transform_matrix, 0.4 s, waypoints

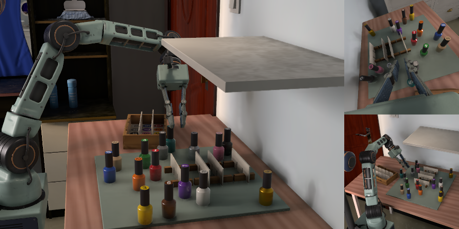R 508 -7 129, -5 -68 -73, -100 7 1, 21. Base. Camera 231 -1215 536, 20 93 -30, 98 -21 0
matrix: -0.048 -0.997 -0.053 0.508 -0.729 0.071 -0.680 -0.007 0.682 0.006 -0.731 0.129; gripper: 0.021
base: 0.000 0.000 0.000

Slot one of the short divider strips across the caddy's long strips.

matrix: 0.004 -1.000 0.001 0.545 -0.741 -0.004 -0.671 -0.134 0.671 0.002 -0.741 0.096
